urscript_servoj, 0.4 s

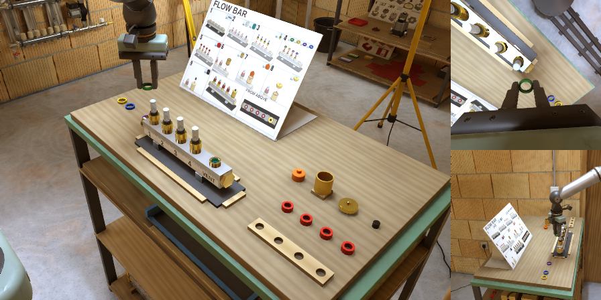R joints -10 28 10 88 -5 65 -26, 569 161 188, 0 0 -100, -73 69 0, 27. Torso joints 542. Base. Camera 84 -653 668, 55 59 -59, 74 -67 2
servoj([-0.1735, 0.4903, 0.1712, 1.5278, -0.0886, 1.1276, -0.4509])
rq_move(192)
set_torso([0.542])
set_base([0.000, 0.000, 0.0000])

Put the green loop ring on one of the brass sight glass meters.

servoj([-0.1167, 0.4489, 0.1621, 1.6186, -0.0808, 1.0817, -0.5123])
rq_move(215)
